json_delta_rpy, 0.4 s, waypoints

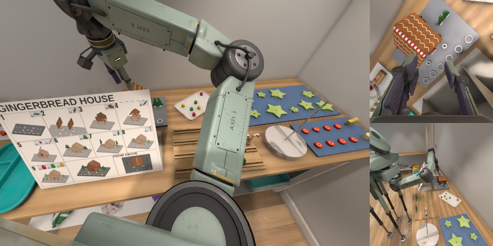R 598 329 1077, 25 11 -96, -45 -87 -21, 46. Base. Head 13 50. Camera 231 17 1343, 63 14 -77, 22 -98 0

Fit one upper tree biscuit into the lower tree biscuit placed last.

{"arm": {"position": {"x": 2.6, "y": -103.8, "z": 6.5}, "rotation": {"roll": 1.2, "pitch": 8.3, "yaw": -25.2}}, "base": {"forward": -0.1, "left": -0.3, "turn_left": 0.0}}
